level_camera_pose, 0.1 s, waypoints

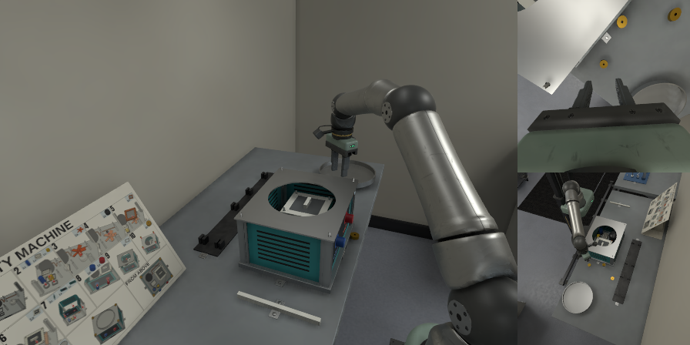R 251 501 1005, 0 100 0, -41 0 91, 43. Base. Camera 671, -2 44 90, 100 5 0
R563625501500600500459500591043 B500500500

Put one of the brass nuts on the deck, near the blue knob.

R563645501500600500432500573043 B500501500
